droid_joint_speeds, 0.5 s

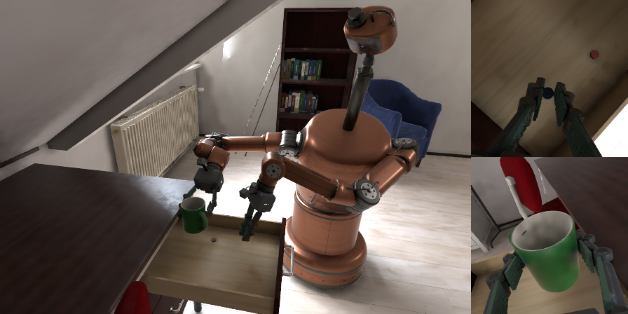R joints -6 79 50 113 -118 43 -153, 731 -535 182, 93 -8 -35, -9 -100 0, 76. L joints 111 -9 -44 65 53 -96 24, 665 -370 78, 16 -30 -94, -87 -50 1, 19. Torso joints 18. Camera 1453 -246 742, -89 -18 -42, -20 98 1

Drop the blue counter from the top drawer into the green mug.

[0.00, 0.00, 0.00, 0.00, 0.00, 0.00, 0.00, 0.51, 0.15, 0.10, 0.25, -0.06, 0.01, 0.43, -0.33, 0.90, 0.000]
